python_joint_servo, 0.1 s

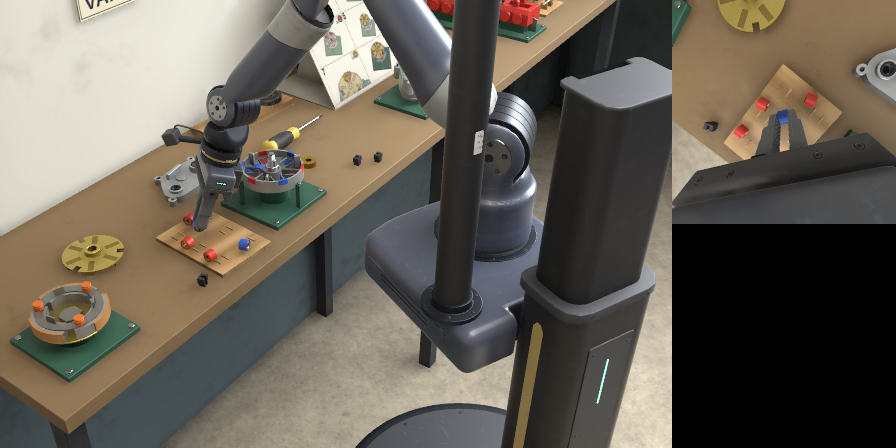R joints -43 45 96 26 24 -55, 388 366 46, 8 32 -94, 97 -24 0, 14. Torso joints 526. Base. Camera -786 745 894, 71 -39 -58, -49 -87 -1
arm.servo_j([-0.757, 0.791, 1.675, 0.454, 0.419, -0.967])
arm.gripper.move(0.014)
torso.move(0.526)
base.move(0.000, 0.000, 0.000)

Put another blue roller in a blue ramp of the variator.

arm.servo_j([-0.758, 0.684, 1.700, 0.267, 0.478, -0.871])
arm.gripper.move(0.000)
